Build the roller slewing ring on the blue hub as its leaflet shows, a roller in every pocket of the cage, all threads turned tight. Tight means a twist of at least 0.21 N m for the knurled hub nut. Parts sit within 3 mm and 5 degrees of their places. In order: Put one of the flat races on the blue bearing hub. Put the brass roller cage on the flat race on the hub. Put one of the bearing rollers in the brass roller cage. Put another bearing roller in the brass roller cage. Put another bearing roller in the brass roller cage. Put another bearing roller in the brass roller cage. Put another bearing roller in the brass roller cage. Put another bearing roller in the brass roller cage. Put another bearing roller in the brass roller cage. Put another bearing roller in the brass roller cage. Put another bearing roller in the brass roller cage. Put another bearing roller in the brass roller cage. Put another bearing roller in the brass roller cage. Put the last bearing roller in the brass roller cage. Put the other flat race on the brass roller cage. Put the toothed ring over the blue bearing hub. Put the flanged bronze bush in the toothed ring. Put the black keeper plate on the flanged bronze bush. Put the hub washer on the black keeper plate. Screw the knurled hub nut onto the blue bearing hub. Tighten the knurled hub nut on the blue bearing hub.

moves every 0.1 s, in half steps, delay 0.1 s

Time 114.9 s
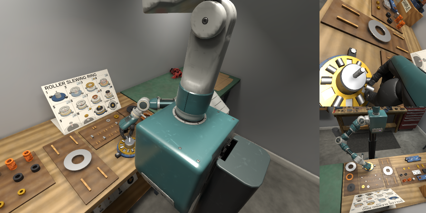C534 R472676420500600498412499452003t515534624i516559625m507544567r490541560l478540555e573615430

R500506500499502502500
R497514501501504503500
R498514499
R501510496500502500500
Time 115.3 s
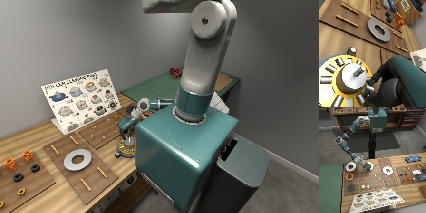C534 R472678421499600498411499454003t515534624i516559625m507544568r490541560l478540555e573616429

R502502492
R505500491
R502502492493500496500
R501502498484500491500
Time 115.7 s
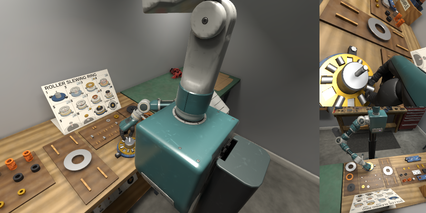C534 R473679420499600498411498454002t514534624i516559625m507544568r490541560l478540555e573616429

R497502501481500488500
R497504501481500488500t503503500i500496499
hold
Rt502504499
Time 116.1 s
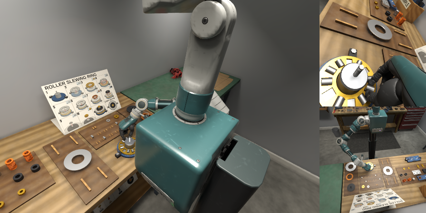C534 R472679420507599485411499454003t514534624i516559625m507544568r490541560l478540555e569618429

Ri501495499m500500499
Rt503505498i501494498
R501502496498500499500r500500499l501501499
hold
